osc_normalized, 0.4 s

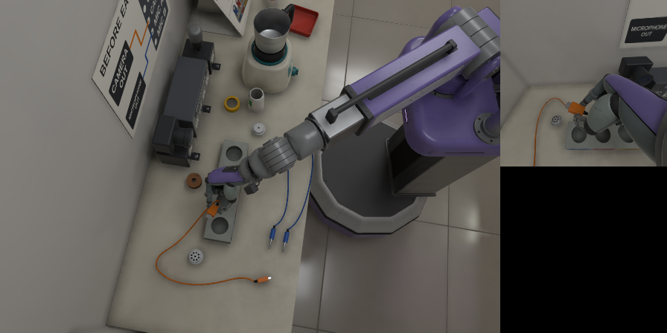R 675 370 182, 22 60 -77, 88 -46 -10, 1, tips 16 32 122, 16 62 122, 7 33 70, -8 29 64, -17 31 57. Base. Camera 604 600 1169, -2 -32 -95, -100 1 2

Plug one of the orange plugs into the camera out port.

[0.049, -0.273, -0.151, -0.030, 0.084, -0.446, 1.00, 0.000, 0.000, 0.000, 0.000, 0.000, 0.000, 0.000, 0.000, 0.000, 0.000, 0.000, 0.000, 0.000, 0.000, 0.000, 0.000, 0.000, 0.000]
